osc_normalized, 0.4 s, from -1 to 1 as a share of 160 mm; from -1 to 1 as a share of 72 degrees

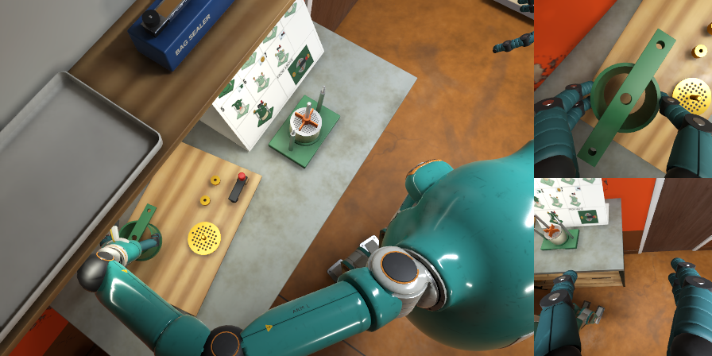R 320 -374 313, 66 25 -71, 35 -94 0, 126, tips 0 -75 146, 12 74 147, -12 74 147. L 472 632 105, 36 -18 -92, -50 -87 -3, 82, tips 0 54 145, 12 -45 146, -12 -46 147. Base. Camera 159 435 1048, 25 -17 -95, -58 -81 -1

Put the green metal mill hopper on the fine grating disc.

[0.000, 0.000, 0.000, 0.000, 0.000, 0.000, -1.00, 0.000, 0.000, 0.000, 0.000, 0.000, 0.000, 0.000, 0.000, 0.000, -0.001, -0.511, 0.121, 0.097, -0.006, -0.003, -0.07, 0.000, 0.000, 0.000, 0.000, 0.000, 0.000, 0.000, 0.000, 0.000, 0.000, 0.000, 0.000]
